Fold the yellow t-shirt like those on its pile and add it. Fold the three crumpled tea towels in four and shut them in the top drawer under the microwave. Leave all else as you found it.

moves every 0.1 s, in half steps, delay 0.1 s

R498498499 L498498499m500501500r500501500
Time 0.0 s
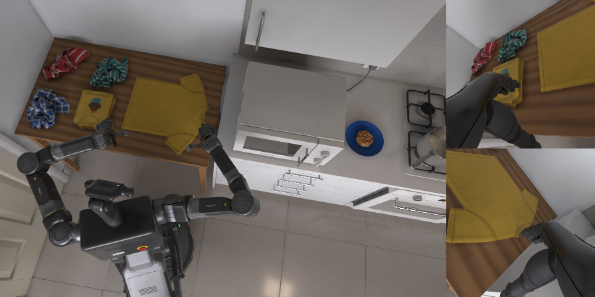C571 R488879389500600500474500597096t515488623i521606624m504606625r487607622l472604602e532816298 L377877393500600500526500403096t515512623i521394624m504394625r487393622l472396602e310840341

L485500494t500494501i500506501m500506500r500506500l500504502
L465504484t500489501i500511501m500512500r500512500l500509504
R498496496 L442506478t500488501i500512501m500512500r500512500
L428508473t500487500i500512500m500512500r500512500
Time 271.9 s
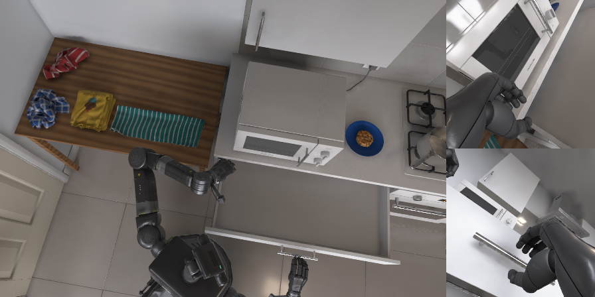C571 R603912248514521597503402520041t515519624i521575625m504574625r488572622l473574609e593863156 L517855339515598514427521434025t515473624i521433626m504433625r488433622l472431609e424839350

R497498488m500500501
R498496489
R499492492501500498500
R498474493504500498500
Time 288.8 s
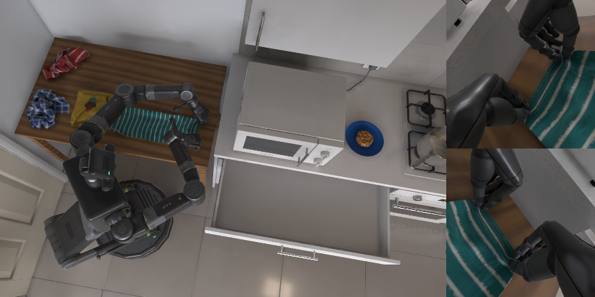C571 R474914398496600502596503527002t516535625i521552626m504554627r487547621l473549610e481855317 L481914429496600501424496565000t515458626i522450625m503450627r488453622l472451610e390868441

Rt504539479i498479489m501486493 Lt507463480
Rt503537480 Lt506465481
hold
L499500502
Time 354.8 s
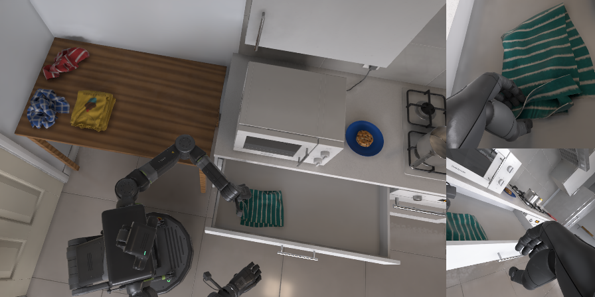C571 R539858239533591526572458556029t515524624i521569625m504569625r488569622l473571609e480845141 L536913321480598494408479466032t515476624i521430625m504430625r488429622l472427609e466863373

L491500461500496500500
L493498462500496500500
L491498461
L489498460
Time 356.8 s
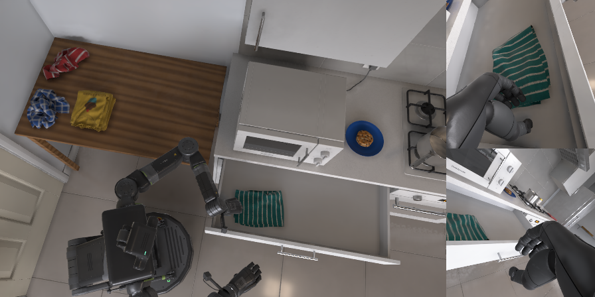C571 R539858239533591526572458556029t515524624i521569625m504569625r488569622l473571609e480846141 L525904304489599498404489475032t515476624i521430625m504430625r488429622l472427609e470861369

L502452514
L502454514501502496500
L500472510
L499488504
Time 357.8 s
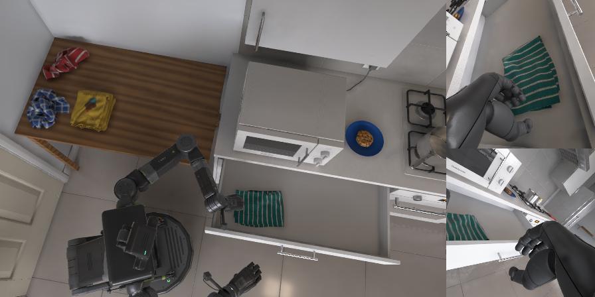C571 R539858239533591526572458556029t515524624i521569625m504569625r488569622l473571609e480846141 L526894306492600499403492477032t515476624i521430625m504430625r488429622l472427609e469856371

L504446508504498488500
L504440508504498488500
L506432509503496485500
L506428509503496485500e498458499
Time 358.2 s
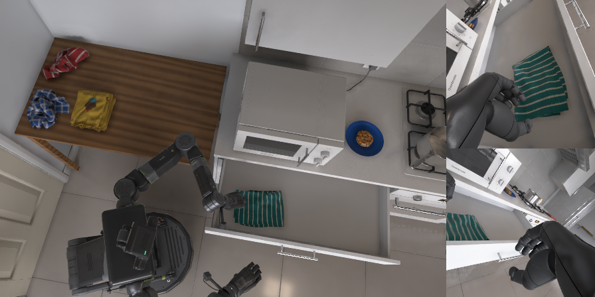C571 R539858239533591526571458556029t515524624i521569625m504569625r488569622l473571609e480846141 L527883308501600502403501475032t515476624i521430625m504430625r488429622l472427609e469851371

L506428509503496485500
L505428511503496485500
L506432509503496485500
L506436509505498486500
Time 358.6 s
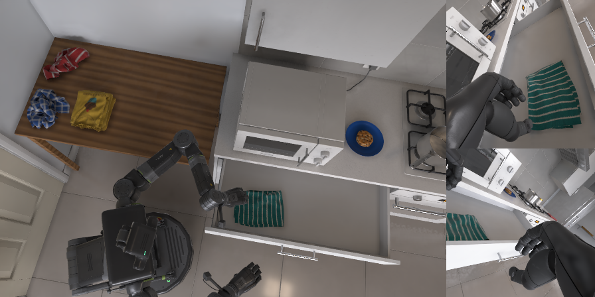C571 R539858239533591526572458556029t515524624i521569625m504569625r488569622l473571609e480845141 L529869309511599504405512473032t515476624i521430625m504430625r488429622l472427609e469844371

L504444508504498488500
L502454507503498490500
L501472506
hold
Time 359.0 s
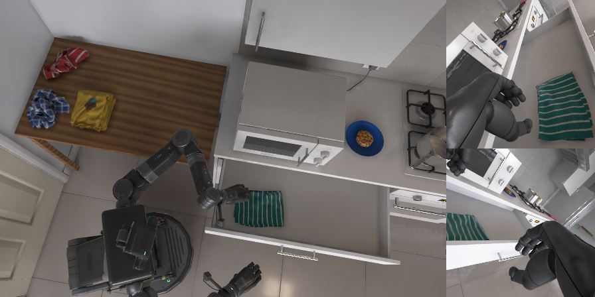C571 R539858239533591526572458556029t515524624i521569625m504569625r488569622l473571609e480845141 L531858311519598507406520472032t515476624i521430625m504430625r488429622l472427609e468839371

hold
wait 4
L496500502
hold
hold
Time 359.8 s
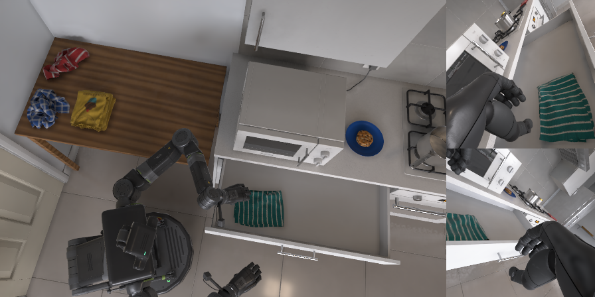C571 R539858239533591526571458556029t515524624i521569625m504569625r488569622l473571609e480845141 L531858311519598507406520472032t515476624i521430625m504430625r488429622l472427609e468838371

hold
B500500502
B500501508
B499502516
B499504526
B499505534
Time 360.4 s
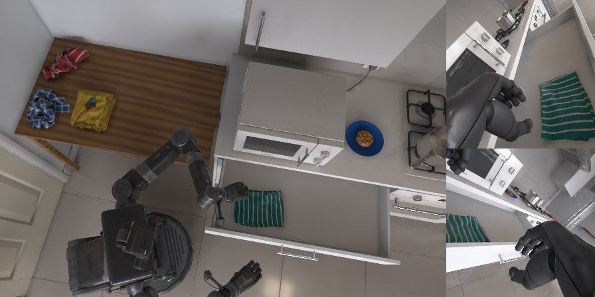C571 R540858241533591527570458557029t515524624i521569625m504569625r488569622l473571609e482845142 L530858314519598507407520470032t515476624i521430625m504430625r488429622l472427609e466838373

B498507542
L499498502 B498508550
B497509557
B497509564
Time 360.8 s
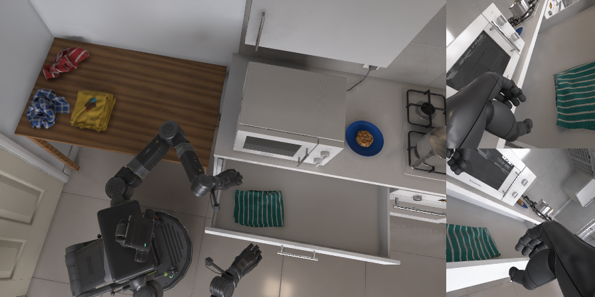C571 R539858260529591530563458565029t515524624i521569625m504569625r488569622l473571609e494845154 L521858330518598509411520459032t515476624i521430625m504430625r488429622l472427609e451838381

B497510569
B497511575
B496512579
B496512583
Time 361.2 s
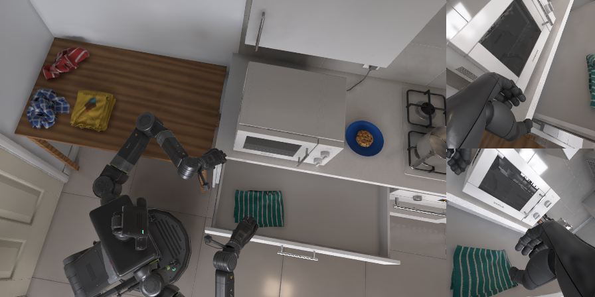C571 R534858289523591535549458576029t515524624i521569625m504569625r488569622l473571609e511845177 L503858354516598513421520442032t515476624i521430625m504430625r488429622l472427609e424838391

B496512585
B496512586
B496513586
B496513587
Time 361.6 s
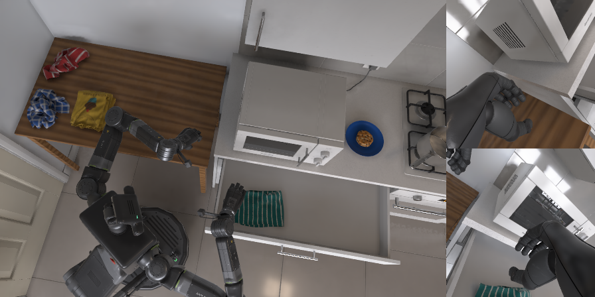C571 R520858323514591540529458586029t515524624i521569625m504569625r488569622l473571609e524845209 L474858379512598516437520425032t515476624i521430625m504430625r488429622l472427609e389838395

B496513585
B496512583
B496512580
B496511576
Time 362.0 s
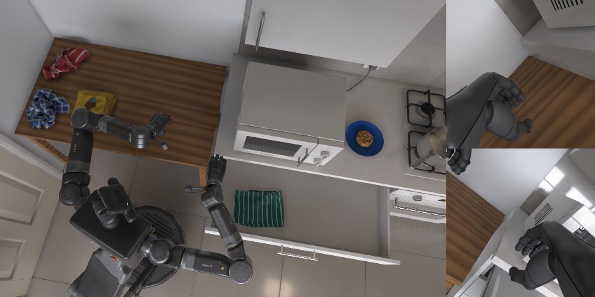C571 R498858354504591542508458590029t515524624i521569625m504569625r488569622l473571609e530845244 L439858397508598519457520412032t515476624i521430625m504430625r488429622l472427609e353838391

B497510570
B497509565
B497509559
B498508552
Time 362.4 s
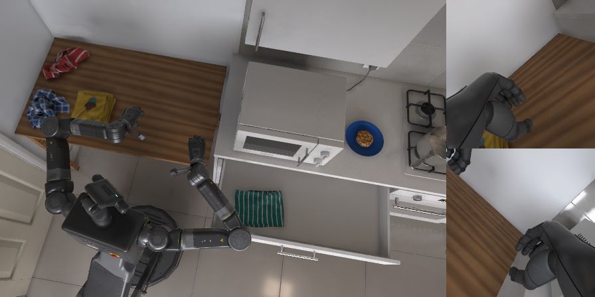C571 R474858374495591542489458590029t515524624i521569625m504569625r488569622l473571609e528845273 L408858404504598520476520405032t515476624i521430625m504430625r488429622l472427609e324838381

B499507544
B499505536
B498504527
B499502518
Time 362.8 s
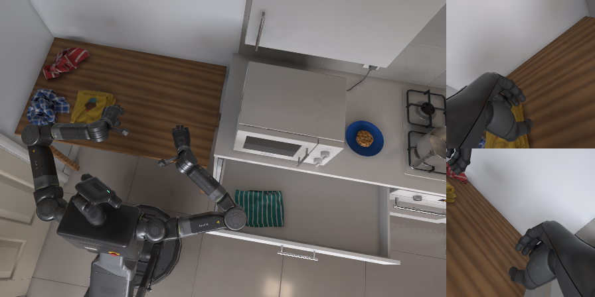C571 R456858385490591541477458588029t515524624i521569625m504569625r488569622l473571609e524845292 L387858406501598520489520403032t515476624i521430625m504430625r488429622l472427609e307838371

B500501509
hold
hold
hold
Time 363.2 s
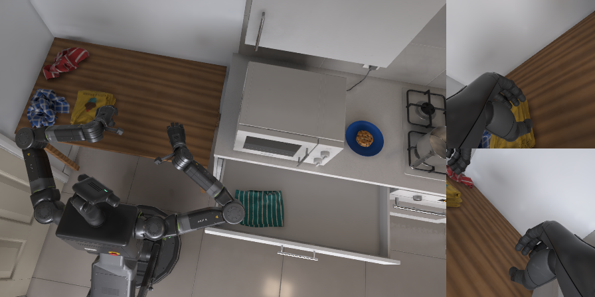C571 R452858387488591540474458587029t515524624i521569625m504569625r488569622l473571609e522845296 L382858405501598520493520402032t515476624i521430625m504430625r488429622l472427609e303838368

hold
L494498498t500501500i500499500m500499500l500499500
L480498503500498500500r500499500
L464498506498496499500
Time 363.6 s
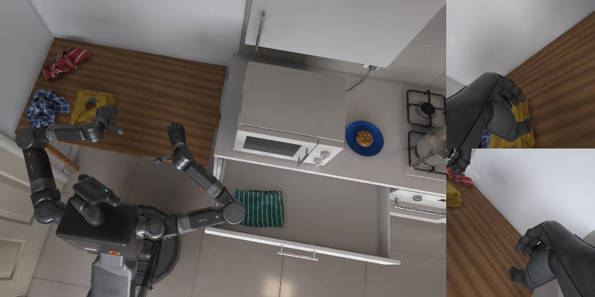C571 R452858387488591540474458587029t515524624i521569625m504569625r488569622l473571609e522845296 L382858405500598520493520402032t515477624i521429625m504430625r488429622l472427609e303838368

L450498508498494499500t500501500
L444500509498492499500
L437500511497490500500
L433500513497490500500
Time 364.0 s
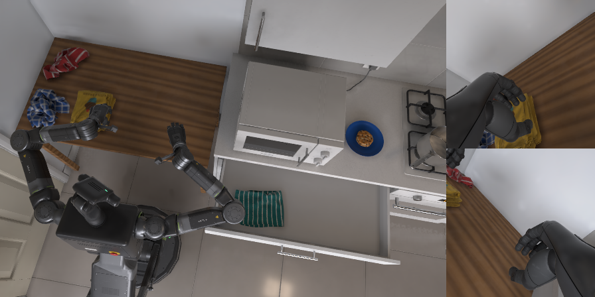C571 R452858387488591540474458587029t515524624i521569625m504569625r488569622l473571609e522845296 L373858407500598519497519402034t515478624i521429625m504429625r488428622l472427609e297840366

L429500513498490499500
L425502512498490499500e445506467
L419502513496490499500
L418500514496490499500
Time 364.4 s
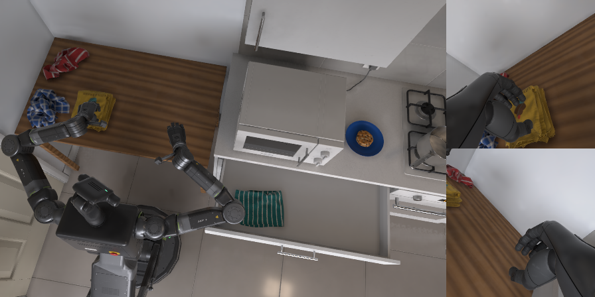C571 R452858387488591540474458587029t515524624i521569625m504569625r488569622l473571609e522845296 L359859410499598518504518402034t515478624i521429625m504429625r488428622l472427609e287842361

L416502513497488500500
L415504512497488500500
L412502512496488499500
L413502514497488498500
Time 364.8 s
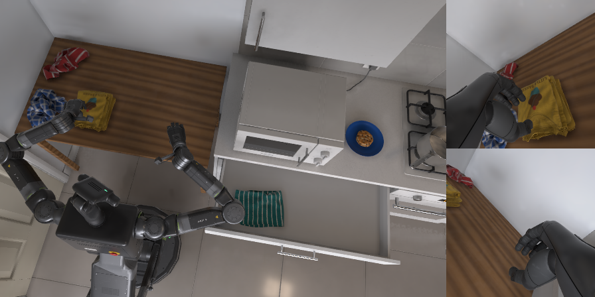C571 R452858387488591540474458587029t515524624i521569625m504569625r488569622l473571609e522845296 L342860413498599515512515402034t515478624i521429625m504429625r488428622l472427609e277844353

L413504514496486499500e461502459
L415506512496486499500
L416504510497486500500
L417506509496486499500
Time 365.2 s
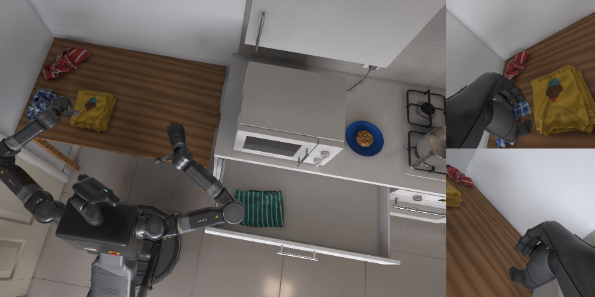C571 R452858387488591540474458587029t515524624i521569625m504569625r488569622l473571609e522845296 L324861416498599511521511403034t515478624i521429625m504429625r488428622l472427609e269845345

L420506508496488499500
L424506509497488498500
L428506507498488499500
L434506506497488500500
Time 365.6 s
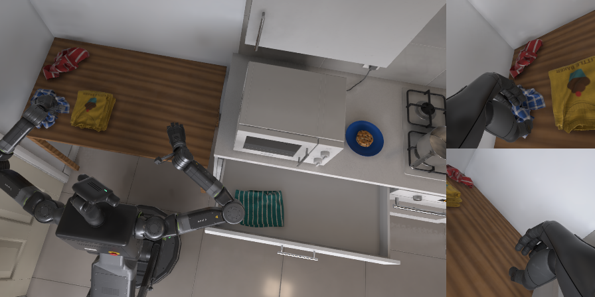C571 R452858387488591540474458587029t515524624i521569625m504569625r488569622l473571609e522845296 L307863418498600508530508405034t515478624i521429625m504429625r488428622l472427609e264847338

L438506504497490500500
L442506505497492500500
L448504504497492500500
L459502502498492499500
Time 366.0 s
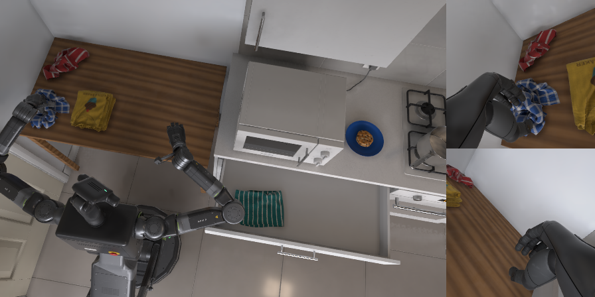C571 R452858387488591540474458587029t515524624i521569625m504569625r488569622l473571609e522845296 L294865419498600506536506407034t515478624i521429625m504429625r488428622l472427609e261848334

L477500501
hold
hold
hold
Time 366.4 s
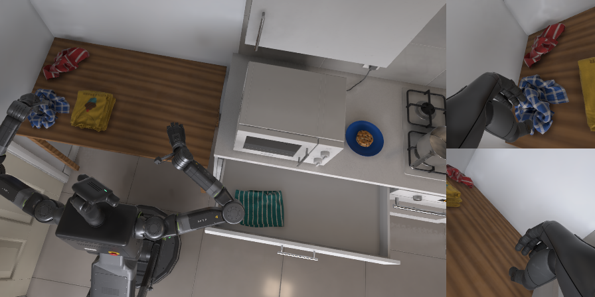C571 R452858387488591540474458587029t515524624i521569625m504569625r488569622l473571609e522845296 L288865420498600505540505408034t515478624i521429625m504429625r488428622l472427609e260848332

hold
hold
L502496497
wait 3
L505512514
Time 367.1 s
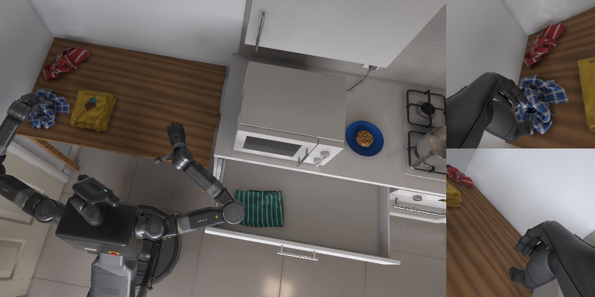C571 R452858387488591540474458587029t515524624i521569625m504569625r488569622l473571609e522845296 L288865420498600505540505408034t515478624i521429625m504429625r488428622l472427609e260848333

L509528531e510500517
L514544545
L516546549
L517554552
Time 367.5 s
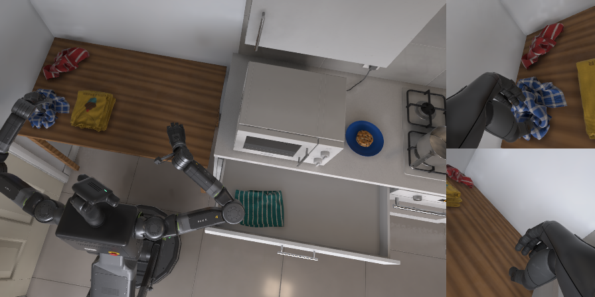C571 R452858387488591540474458587029t515524624i521569625m504569625r488569622l473571609e522845296 L290870426498600505540505408034t515478624i521429625m504429625r488428622l472427609e262849336

L514554552500500500500
L513558549
L513558547
L513558539500500500500
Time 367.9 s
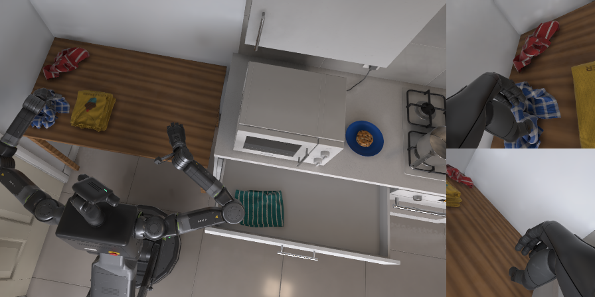C571 R452858387488591540474458587029t515524624i521569625m504569625r488569622l473571609e522845296 L293882437499600504540504408034t515478624i521429625m504429625r488428622l472427609e267852343

L509558531
L506556519
L503556510
L501552506e503512502
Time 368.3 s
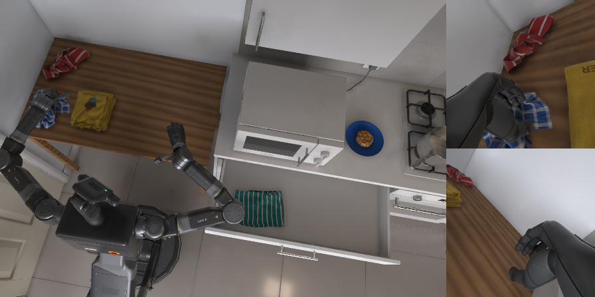C571 R452858387488591540474458587029t515524624i521569625m504569625r488569622l473571609e522845296 L295895444499600503540504408034t515478624i521429625m504429625r488428622l472427609e271857348

L502550504
L500542503
L500542500
L500536500
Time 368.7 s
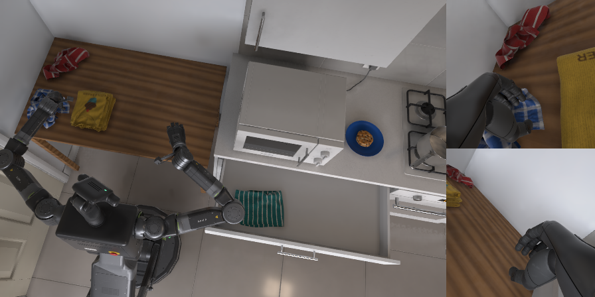C571 R452858387488591540474458587029t515524624i521569625m504569625r488569622l473571609e522845296 L295906445499600504539504408034t515478624i521429625m504429625r488428622l472427609e272860348

L501532498
L501526498
L500520500
L500510500
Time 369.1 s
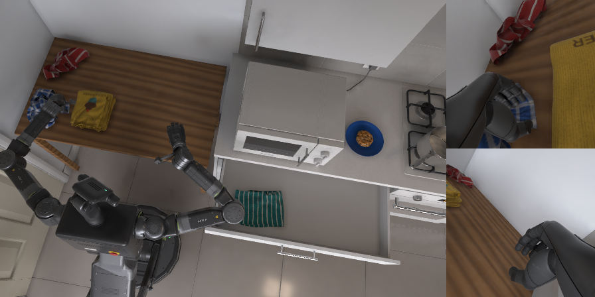C571 R452858387488591540474458587029t515524624i521569625m504569625r488569622l473571609e522845296 L295913445499600504540504408034t515478624i521429625m504429625r488428622l472427609e272862348

L500504497
hold
hold
hold
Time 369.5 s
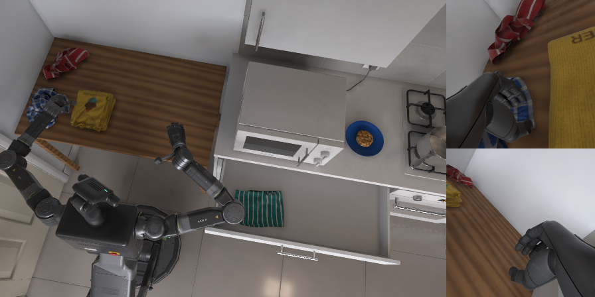C571 R452858387488591540474458587029t515524624i521569625m504569625r488569622l473571609e522845296 L295914445499600504539504408034t515477624i521429625m504429625r488428622l472427609e273863348

hold
Lt501501501
Lt500496501i500505500m500505500r500505500l500506500
L497502500
L498502503t500495500i500505500m500505500r500505500
L496502505t500493500i500505500m500505500r500505500l500505500
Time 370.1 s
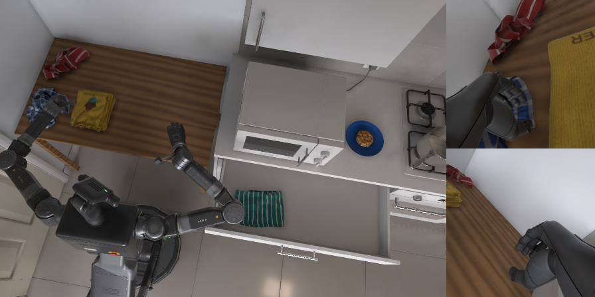C571 R452858387488591540474458587029t515524624i521569625m504569625r488569622l473571609e522845296 L295914445499600504539504408029t515476625i521432625m504432625r488432622l472431609e273863348

L498502503i500505500m500505500r500505500l500505500
L496502502t501494500i500505500m500505500r500505500l500505500
L496502502t501493500i500505500m500505500r500505500l500505500
L498502503t501493500i500505500m500505500r500505500l500504500
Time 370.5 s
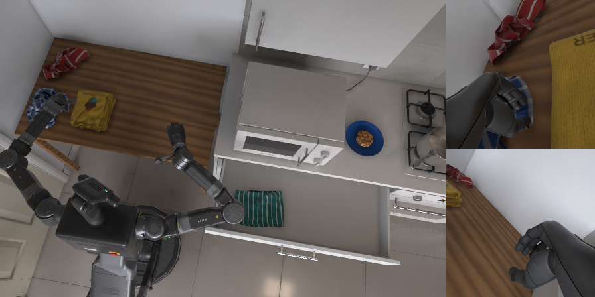C571 R452858387488591540474458587029t515524624i521569625m504569625r488569622l473571609e522845296 L295914446499600504540504408017t514470625i521438626m504438625r488438622l472437609e273863349

L498502503t501493500i500506500m500505500r500505500l500504500
L498502503t501493500i500506500m500506500r500505500l500504500
L496502502t500493500i500506500m500506500r500505500l500504500
L496502502t500492499i500506499m500506499r500505500l500504500
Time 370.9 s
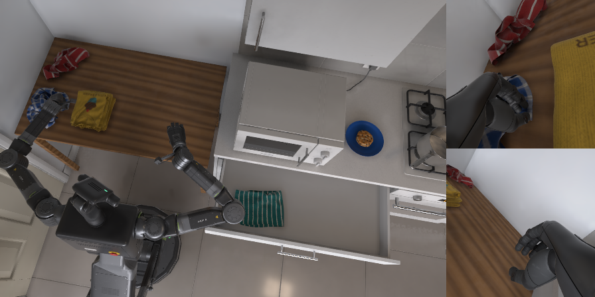C571 R452858387488591540474458587029t515524624i521569625m504569625r488569622l473571609e522845296 L295914447499600504540504408004t515463625i521445626m504445626r488444622l472442609e274863350

L495502504t500493499i500506499m500506500r500505500l500505500
L496502505i500503499m500501500r500506500l500505500
L498502503t502485494i499508497m500503498l500505500
L498502503t504469487i498516493m501507496
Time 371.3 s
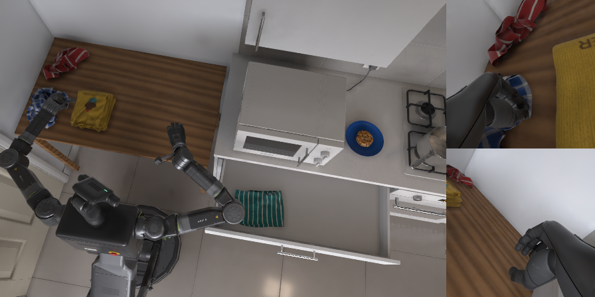C571 R452858387488591540474458587029t515524624i521569625m504569625r488569622l473571609e522845296 L294914448499600504540504408000t514459626i521449626m504451626r488450622l472448609e275863350

Lt506459478i498520490m501511494
L497500500
hold
hold
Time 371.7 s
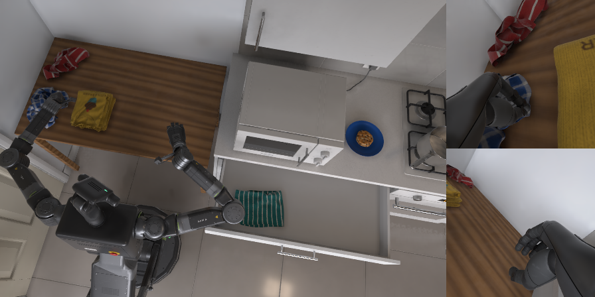C571 R452858387488591540474458587029t515524624i521569625m504569625r488569622l473571609e522845296 L294915449499600504540504408000t514454624i522450626m506450625r488453622l472451609e275863351

Li497522489
hold
L500498497
L497486498
L493470500
L492454501t505465480
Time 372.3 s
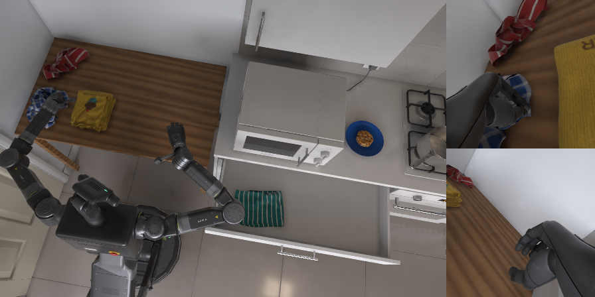C571 R452858387488591540474458587029t515524624i521569625m504569625r488569622l473571609e522845296 L293914449498600504540504408000t515453624i522450626m507450626r488453622l472451609e275863350

L490448500
L490446500
L490448500t502495497i499504498m497502499r500496500l500498500
L491454499t502498498i500502499m497501500l500496500e499478502
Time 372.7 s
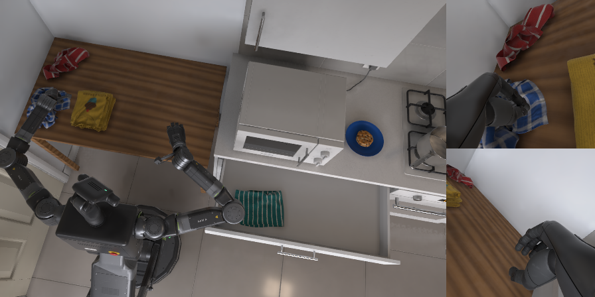C571 R452858387488591540474458587029t515524624i521569625m504569625r488569622l473571609e522845296 L291905450499600504540504408000t514453624i522450626m507450626r488453622l472451609e274860350

L493464500t501498497i500502499m497500499
L496478499t502495497i500503499
Lt501499499i500501500m499499500
Lt501498499
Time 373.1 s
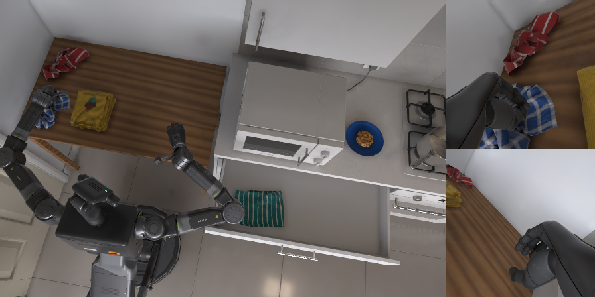C571 R452858387488591540474458587029t515524624i521569625m504569625r488569622l473571609e522845296 L290898450499600504540504408000t514456623i522449626m503449625r488449622l472447609e274857350

hold
Lt501499499
L501500498500498500500t501506501i500495501m500495501r499494500l499494501
L504504498500496500500t501517501i501485501m500486501r499486501l499486501
L507508500500494500500t501523501i501481501m501483500r500482500l500483500
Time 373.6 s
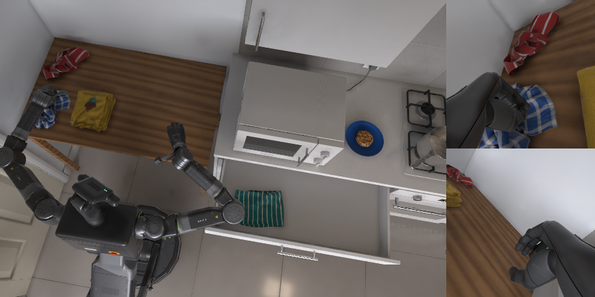C571 R452858387488591540474458587029t515524624i521569625m504569625r488569622l473571609e522845296 L290898450499600504540504408000t514458623i523448626m503448626r488448622l472446609e274857351

L507510500500492500500i500483499r501488499
L507512500497492500500i498490499m501490499r500491499l501491499
L507514500497492500500t500503500i498496499r500495500
L507516500498490499500
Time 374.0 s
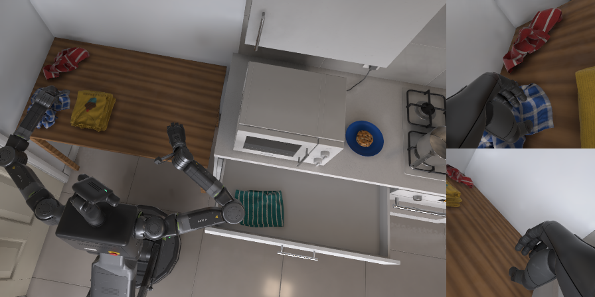C571 R452858387488591540474458587029t515524624i521569625m504569625r488569622l473571609e522845296 L291900450498600503545503411035t515479624i523428626m504430626r488430621l472428609e275858352

L504518501500490500500m500499500
L504520501500490500500t500499500i500501499l500499500
L507520500498490499500
L504520501498492499500
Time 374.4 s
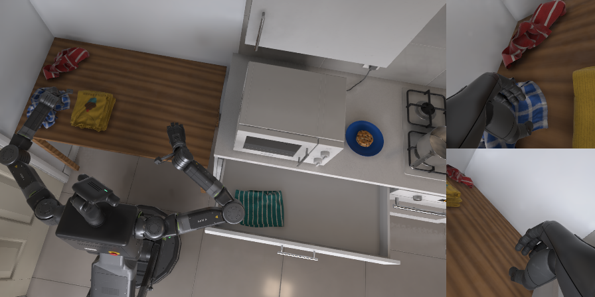C571 R452858387488591540474458587029t515524624i521569625m504569625r488569622l473571609e522845296 L292904451498600502551503414038t515480624i521427626m504427625r488427622l473425609e277859354

L504520501500494500500
L503522500500496500500
L503524500
L503522500
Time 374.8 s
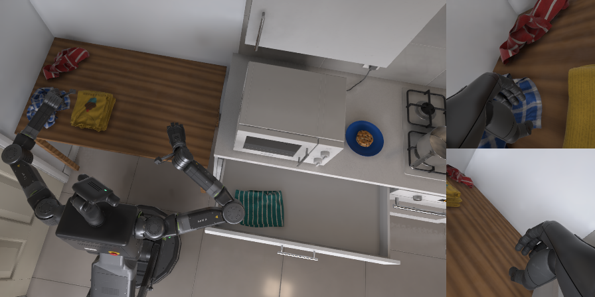C571 R452858387488591540474458587029t515524624i521569625m504569625r488569622l473571609e522845296 L294909451499600501555502416037t515479624i521428625m504427625r488427622l473425609e279861355

L503520500
L501518498
L498514499
L500506500
